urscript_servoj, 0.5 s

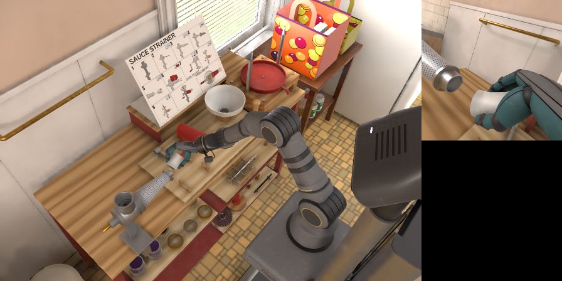R joints 3 38 -3 108 -69 -46 68, 567 104 151, 15 55 -82, 90 26 34, 32, tips 12 16 104, 18 61 105, 4 61 105. Torso joints 554. Base. Camera -33 582 1220, 42 -47 -78, -74 -67 1
servoj([0.0462, 0.6622, -0.0563, 1.8822, -1.1963, -0.8039, 1.1796])
rq_move(152)
set_thumb([0.012, 0.016, 0.104])
set_index([0.018, 0.061, 0.105])
set_middle([0.004, 0.061, 0.105])
set_torso([0.554])
set_base([0.000, 0.000, 0.0000])

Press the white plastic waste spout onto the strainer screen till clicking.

servoj([0.1153, 0.5942, 0.0162, 2.1112, -0.9360, -0.9694, 1.1801])
rq_move(199)
set_thumb([0.017, 0.053, 0.090])
set_index([0.017, 0.037, 0.097])
set_middle([0.004, 0.048, 0.101])
set_base([0.000, 0.000, -0.0002])
